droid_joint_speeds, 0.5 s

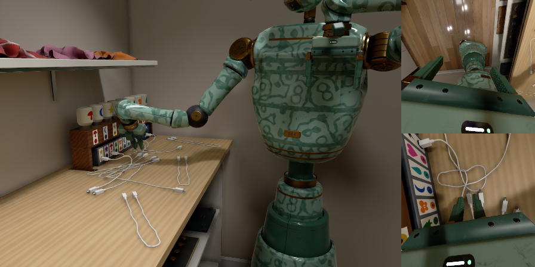R joints 32 20 56 69 5 -132 142, 245 -654 47, -47 -17 -87, -33 94 0, 21. L joints 117 42 -87 133 -101 112 -125, 295 141 359, 0 0 -100, 0 -100 0, 110. Torso joints 406. Base. Camera 1195 317 412, -81 -54 -22, -56 83 0

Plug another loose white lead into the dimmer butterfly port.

[-0.06, 0.01, -0.03, -0.10, 0.00, 0.13, 0.00, 0.81, 0.00, 0.00, 0.00, 0.00, 0.00, 0.00, 0.00, 0.00, 0.000, 0.000, 0.000, 0.000]
